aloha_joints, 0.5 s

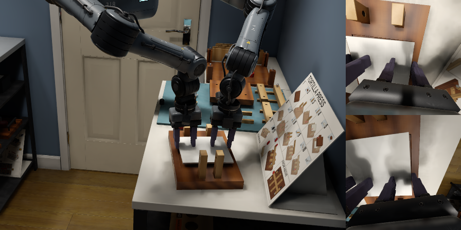R joints 78 7 -114 94 -62 -15 28, 372 14 59, 3 6 -100, -52 -85 -6, 43. L joints 75 24 -107 88 -66 -9 111, 444 110 58, -5 -5 -100, 67 74 -7, 44. Torso joints 687. Base. Camera 1199 -866 759, -64 63 -45, 68 73 5
[1.313, 0.424, -1.863, 1.539, -1.146, -0.155, 1.933, 0.47, 1.358, 0.124, -1.991, 1.649, -1.080, -0.270, 0.482, 0.46, 0.687, 0.000, 0.000, 0.000]

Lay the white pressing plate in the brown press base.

[1.301, 0.410, -1.866, 1.519, -1.129, -0.142, 1.900, 0.45, 1.346, 0.130, -1.993, 1.645, -1.052, -0.292, 0.474, 0.44, 0.687, 0.000, 0.000, 0.000]
